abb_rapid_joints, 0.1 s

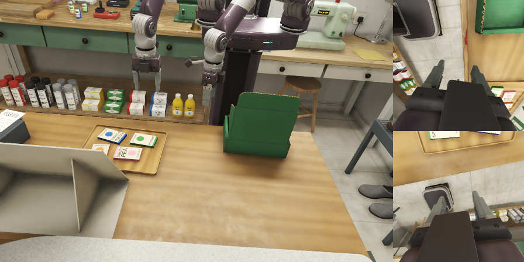R joints 30 41 14 89 1 35 -30, 444 -410 952, 1 0 -100, -1 -100 0, 65. L joints -44 63 3 66 0 48 118, 441 -178 922, 1 -1 -100, 96 -28 1, 66. Torso joints 770. Base. Camera 1342 -240 1473, -78 2 -62, -3 100 7
T_ROB_R: MoveAbsJ [30.2,41.0,13.8,89.4,0.7,35.4,-30.2], vmax, fine, tool0;
T_ROB_R: g_MoveTo 65.0;
T_ROB_L: MoveAbsJ [-43.9,62.7,3.1,65.7,0.0,48.0,117.9], vmax, fine, tool0;
T_ROB_L: g_MoveTo 65.8;
Set_torso [769.8];
Set_base [0.0,0.0,0.0];

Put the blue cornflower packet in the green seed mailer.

T_ROB_R: MoveAbsJ [30.4,41.7,13.6,88.7,0.8,35.8,-30.4], vmax, fine, tool0;
T_ROB_L: MoveAbsJ [-44.0,63.5,2.7,64.7,0.0,48.7,117.9], vmax, fine, tool0;
Set_base [7.1,-16.3,0.0];
